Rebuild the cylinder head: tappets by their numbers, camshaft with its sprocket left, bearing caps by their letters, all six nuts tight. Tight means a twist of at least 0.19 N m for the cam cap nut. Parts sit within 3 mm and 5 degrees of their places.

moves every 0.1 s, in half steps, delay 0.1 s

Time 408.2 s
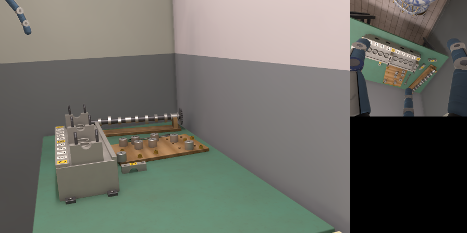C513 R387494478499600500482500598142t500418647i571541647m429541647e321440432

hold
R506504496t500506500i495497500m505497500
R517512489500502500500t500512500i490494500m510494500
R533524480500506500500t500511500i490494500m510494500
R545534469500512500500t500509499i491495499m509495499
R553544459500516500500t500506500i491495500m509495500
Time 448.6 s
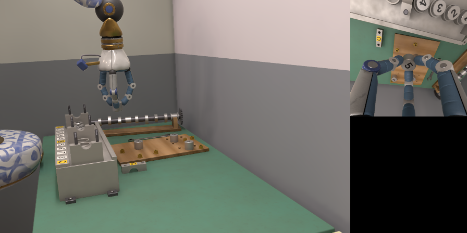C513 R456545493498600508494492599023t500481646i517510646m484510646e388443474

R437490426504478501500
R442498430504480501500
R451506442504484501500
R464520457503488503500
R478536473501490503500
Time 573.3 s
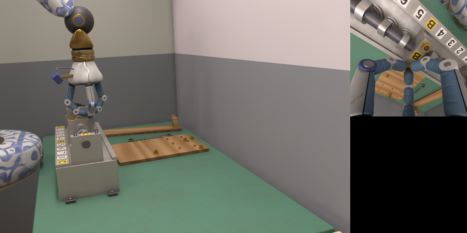C513 R440553483499600500467500594008t500487632i510505632m490506632e378441470

R500498500500606500500
R500498500500606500500
R500500500500606500500
R500500500500604500500
R500498500500604500500t500504497m504497498
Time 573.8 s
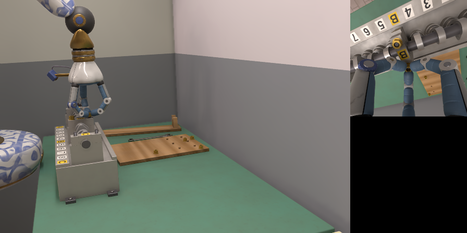C513 R441553483499600499563501578008t500487632i510506632m490506632e378441470

R500498500500606500500
R500500500500606500500
R500500500500606500500
R500498500500606500500
R500500500500606500500
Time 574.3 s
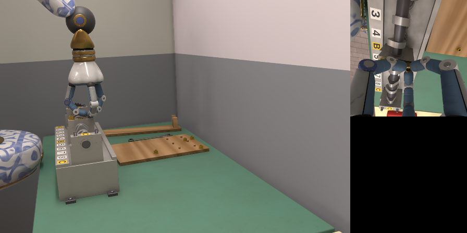C513 R441553482499600500599501490008t500488632i510506632m490506632e379441471

R500500500500604500500
R500500500500604500500
R500500500498606499500
R502500501498606499500
R502500501501604498500
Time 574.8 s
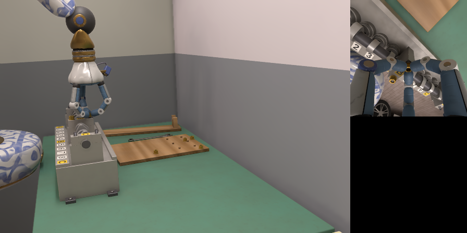C513 R441554482499600500545500410008t500488632i510506632m490506632e379441471

R502500501501606498500
R502500501500606500500m505496496
R502500501500604500500
R502500501500604500500
R502500501500600500500t500503498i496497497m504497497
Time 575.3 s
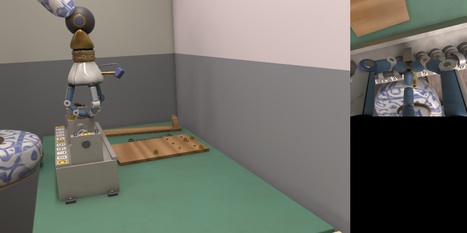C513 R441554482499600500449500414008t500488632i510506632m490506632e378441471

R502500501500568500500t500501499i499499499m501499499
R502498501500528500500t500499500i501500500m499500500
R502500501500496500500t500498500i501501500m499500500
R502500501500470500500t500498500i501501500m498501500
R502500501500436500500t500497500i502501500m498501500
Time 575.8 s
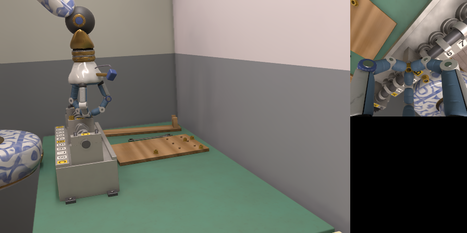C513 R441554483499600500415500448011t500487632i511507632m488507633e378441471

R500500500500410500500t500498500
R500500500500400500500m499501500
R500500500500398500500
R500500500500396500500
R500500500500396500500i501500500
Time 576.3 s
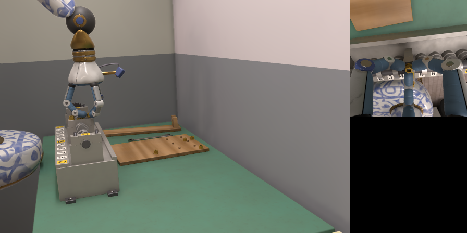C513 R441554483499600500478500402016t500484632i513508632m486508633e379441471

R500498500500398500500m499500500
R500498500500398500500t500499501i501501500
R500500500500396500500
R500500500500396500500
R500500500500396500500
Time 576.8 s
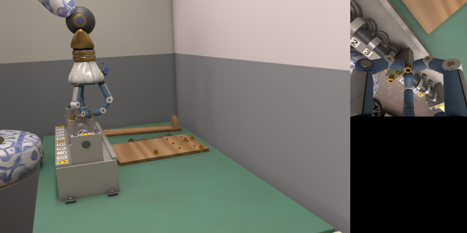C513 R441554483499600500569500428017t500484632i514508633m485508633e379441471

R500500500500396500500
R500500500500398500500
R500500500499398502500
R500500500499398502500
R501500498500398500500
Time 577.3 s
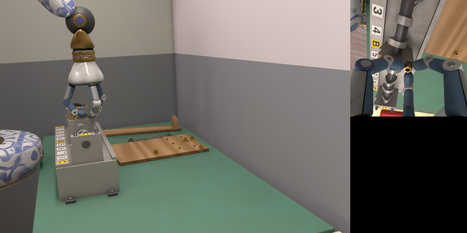C513 R441554483499600499598501518018t500483632i514509633m485508633e379441471

R501498498500396500500
R500498500500396500500
R499500502500398500500
R500500500500398500500
R500500500500396500500
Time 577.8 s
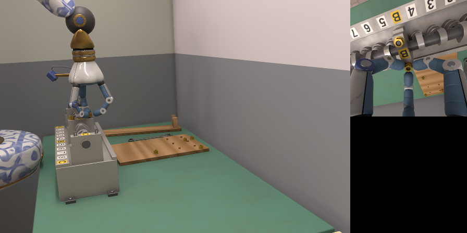C513 R441554483500600500540500592018t500483632i514509633m485508633e378441471

R500500500500396500500
R498500499500396500500
R500500500500396500500
R500500500500396500500
R500500500500402500500t500503500i498498500m503498500
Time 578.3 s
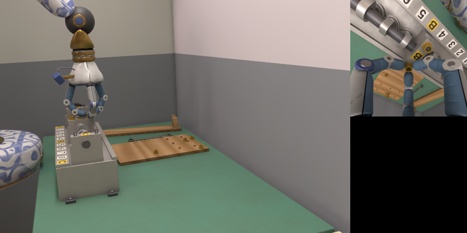C513 R441554483500600500446500584018t500483632i514509633m485508633e378441471

R500498500500428500500t500505500i496497500m504497500
R500498500500454500500t500505500i496497500m505497500
R500500500500478500500t500504500i499500500m505497500
Rt500499500i500500499m505498500
Rt500501499i496497498m503499498
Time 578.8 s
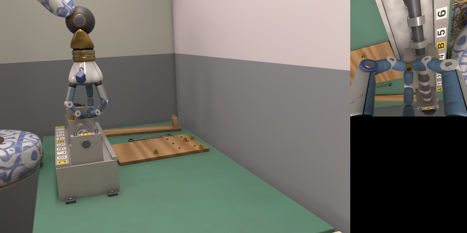C513 R441553483499600500408499540010t500488633i512507633m489506633e379441471

Rt500503497i493495495m505497495
R501500498500502500500t500504497
R501500498500514500500t500503498i494496496m505498496
R501500498500534500500
R502500501500564500500t500503498m506497495
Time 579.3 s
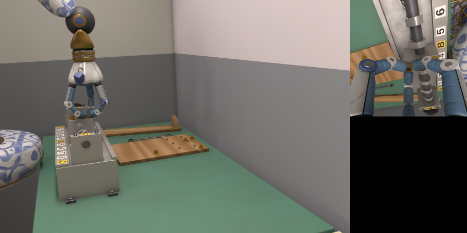C513 R441554483499600500412499547010t500488632i512507633m489506633e379441471

R502500501500590500500t500504498i493496496
R500500500500602500500m506496495
R500500500498606499500i492497495
R500500500498606499500
R500500500500604500500
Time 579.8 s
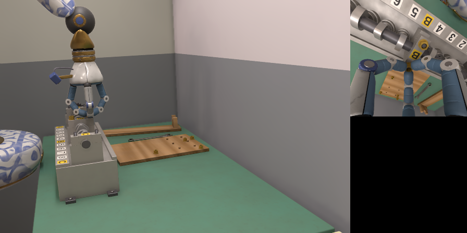C513 R441554483499600500480500598009t500488632i512506633m490506633e379441471

R500500500500606500500
R500500500500606500500
R500498500500604500500
R500498500500606500500
R502500501500606500500
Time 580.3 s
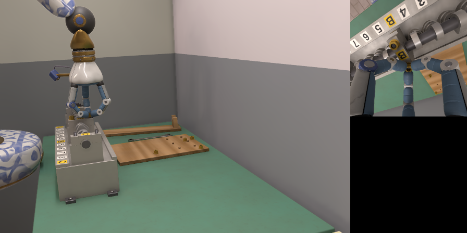C513 R441554482499600500571501570009t500488632i512506633m490505632e379441471

R501500503500606500500
R501498503498604499500
R502498501498604499500
R502498501500604500500
R501498503501606498500i495498497
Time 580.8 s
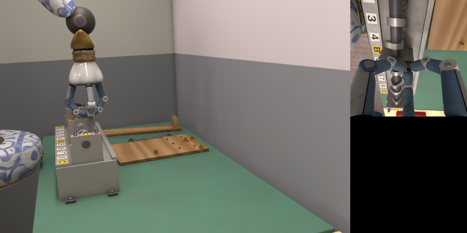C513 R441554482499600499597501478008t500488632i510506632m490505632e379441471

R501498503501606498500
R502498501500606500500
R502498501500604500500
R502498501500606500500
R502498501500604500500
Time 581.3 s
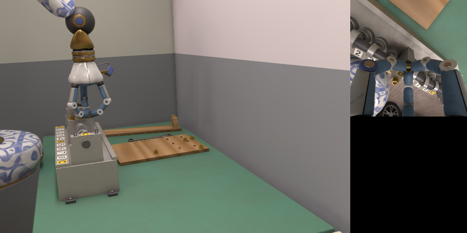C513 R441554482499600500533500406008t500488632i510506632m490505632e378441471

R502498501500604500500
R502498501498606499500
R502498501498606499500
R502498501500606500500
R502498501500598500500t500503498i496497498m505497497
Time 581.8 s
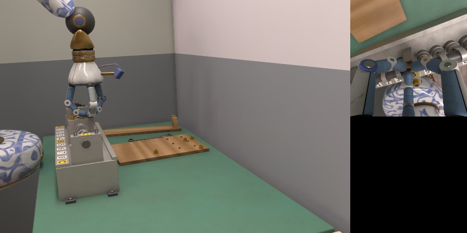C513 R441554483499600500439499421008t500488632i510507632m490506632e378441472

R502498501500566500500t500501499i499499499m502499499
R503498499500528500500t500499500i500500499m499500500
R503498499500496500500t500498500i501501500m499500500
R500500500500470500500t500498500i501501499m498500499
R500500500500438500500t500497500i502501500m498501499
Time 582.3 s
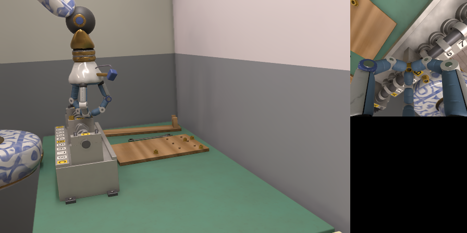C513 R441554483499600500416499446012t500487632i512508633m488507633e379441472

R500500500500410500500t500497500i502501500m498501499
R500500500500398500500
R500500500500396500500
R500498500500398500500
R500498500500398500500
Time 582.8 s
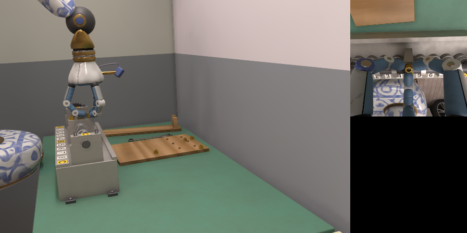C513 R441554483499600500487500401017t500484632i514509633m486508632e379441472

R500500500500396500500i501500500
R500500500499396502500
R500500500499396502500
R500500500502396501500
R500500500502398501500
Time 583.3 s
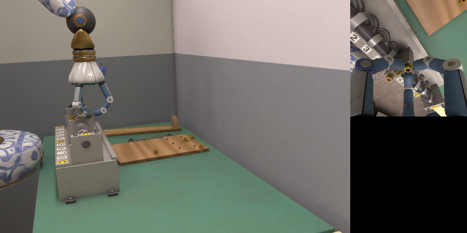C513 R441554483499600499575500434017t500484632i514509633m486508632e379441472

R500500500500396500500
R500500500500396500500m500501501
R501498498500396500500
R501498498500396500500
R500500500500396500500
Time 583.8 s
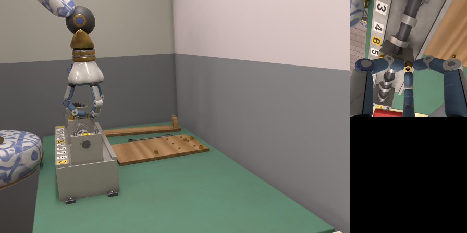C513 R441553483499600500596501526018t500483632i514509633m486509633e378441471

R500500500500398500500
R500500500500398500500
R500500500500396500500
R500500500500396500500
R500500500500398500500
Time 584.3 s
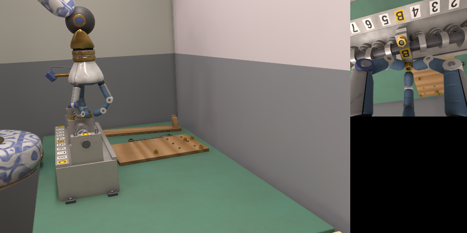C513 R441554483500600500531500595018t500483632i514509633m486509633e378441471

R500500500500398500500
R500500500500396500500
R500500500500396500500
R500498500500398500500
R500498500500402500500t500503501i498498500m503498500
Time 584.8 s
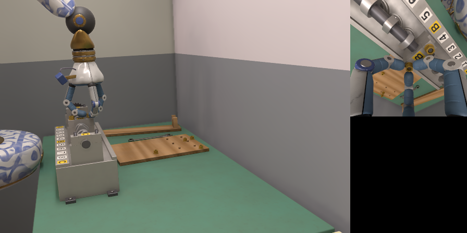C513 R441554483499600500438499579018t500483632i514509633m486509633e379441471

R500500500500426500500t500505501i496497500m505497500
R500500500500454500500t500505500i496497500
R500500500501478498500t500505500i498499500m505497500
Rt500500499i499499499m501499499
R500500500500500500500t500502498i496497497m504498497
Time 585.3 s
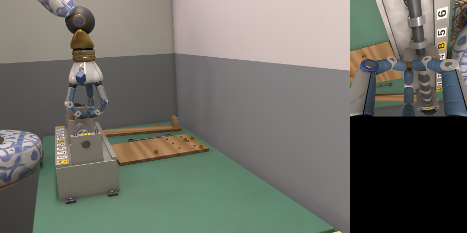C513 R441553483500600500408500540009t500488634i512507633m490506634e378441471

Rt500503497i494496496m505497496
R500500500500502500500
R500500500500516500500i495497497
R500500500500534500500
R500498500500564500500
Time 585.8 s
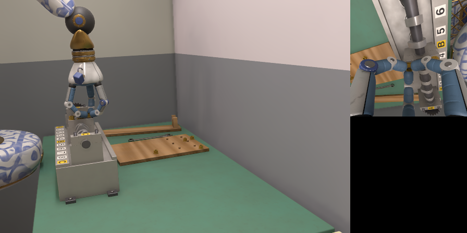C513 R441554483499600500412499548008t500488632i511506633m490506633e378441471

R500498500500590500500
R500500500500602500500i494498496m505497496
R500500500500604500500t500504498i494497496
R500498500499606502500t500504497i493497495m506497495
R500498500499606502500i493497496
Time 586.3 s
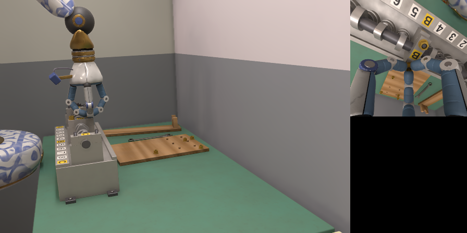C513 R441554483500600500480500598008t500488633i512506632m491506632e378441471

R500500500500606500500
R500498500501606498500m505496496
R499498502500604500500
R499498502500604500500
R502498501500604500500
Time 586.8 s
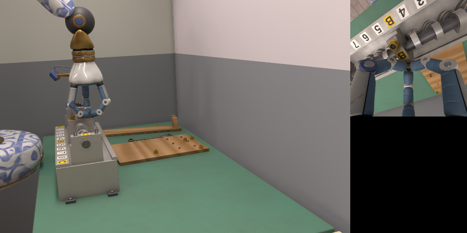C513 R441554482499600500572501569008t500488632i511505632m490505632e378441471

R500498500500606500500
R501498503500606500500
R501498503500606500500
R502498501500606500500
R502498501500604500500
